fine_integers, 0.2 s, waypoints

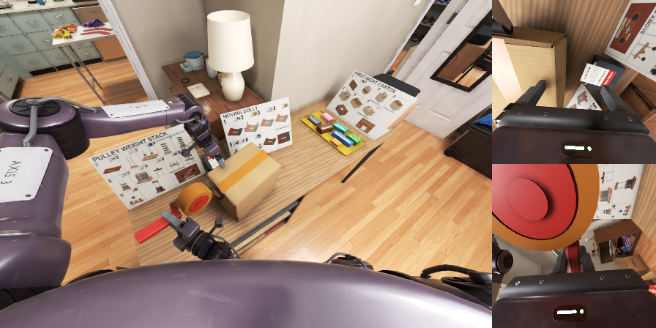R 296 257 282, 53 84 6, -17 17 -97, 22. L 578 145 230, 9 -13 -99, 72 69 -3, 110. Base. Head 0 54. Camera 126 2 812, 59 0 -81, 0 -100 0
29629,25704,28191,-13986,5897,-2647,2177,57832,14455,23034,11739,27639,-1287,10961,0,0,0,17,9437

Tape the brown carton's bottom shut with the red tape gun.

29883,25563,27302,-14107,5815,-2894,10,57780,14510,22433,11738,27608,-946,10917,8,-5,-4,-11,9434
